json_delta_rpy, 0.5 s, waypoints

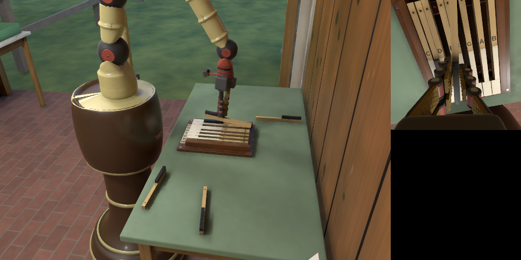R 470 91 945, -7 -1 -100, -3 -100 1, 10. Base. Camera 832 -1145 1640, -31 80 -52, 94 35 -3

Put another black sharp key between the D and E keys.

{"arm": {"position": {"x": -12.3, "y": 17.5, "z": -21.6}, "rotation": {"roll": 0.6, "pitch": 0.3, "yaw": 10.3}, "grip": 0.00}}
